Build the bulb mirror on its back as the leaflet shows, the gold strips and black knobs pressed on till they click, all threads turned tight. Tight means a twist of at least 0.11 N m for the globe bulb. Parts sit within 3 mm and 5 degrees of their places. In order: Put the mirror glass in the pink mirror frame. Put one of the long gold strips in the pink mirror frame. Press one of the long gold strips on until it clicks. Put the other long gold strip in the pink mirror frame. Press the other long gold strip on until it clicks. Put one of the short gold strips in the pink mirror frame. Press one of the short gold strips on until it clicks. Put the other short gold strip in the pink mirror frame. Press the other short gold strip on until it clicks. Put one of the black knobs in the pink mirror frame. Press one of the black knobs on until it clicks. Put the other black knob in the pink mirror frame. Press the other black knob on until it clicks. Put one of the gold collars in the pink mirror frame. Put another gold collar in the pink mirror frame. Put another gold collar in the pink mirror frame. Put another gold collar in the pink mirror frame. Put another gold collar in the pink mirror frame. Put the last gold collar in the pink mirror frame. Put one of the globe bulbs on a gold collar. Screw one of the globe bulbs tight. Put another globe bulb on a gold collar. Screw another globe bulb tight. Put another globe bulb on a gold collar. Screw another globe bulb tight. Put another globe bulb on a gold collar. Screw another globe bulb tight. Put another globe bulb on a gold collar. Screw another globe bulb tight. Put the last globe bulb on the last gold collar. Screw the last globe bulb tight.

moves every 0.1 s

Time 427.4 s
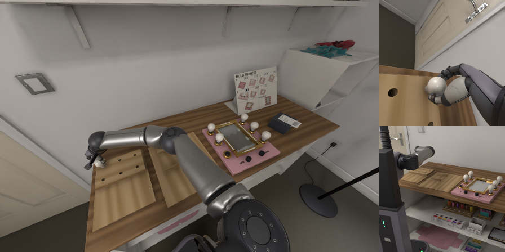C542 R392633333500600500405500531039t513514604i520566605m505566605r492534553e488576318 E460543

Rt501516497i499491499m500491498r500500498
R500496499r500500498
R500492499r500500498
R500487499
R501483499r500500498
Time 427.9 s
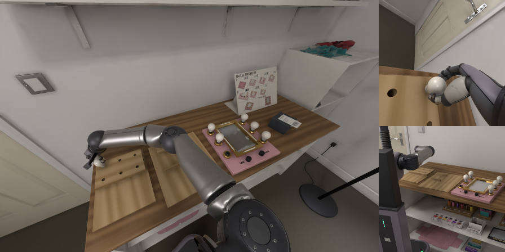C543 R392631333500600500405500531039t513514604i520566605m505566605r492534551e488575318 E460543

R501482499
R500482499
R500486499r500501498
R500490498
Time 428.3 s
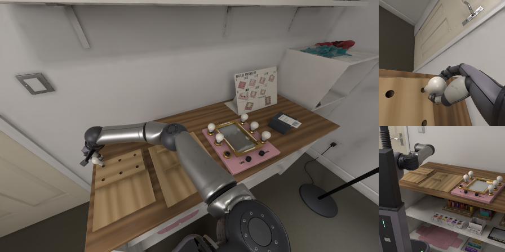C542 R392626333500600500405500531039t513514604i520566605m505566605r492534549e489572318 E460543

hold
hold
Rt500516497m500492499r500501499
R500499499
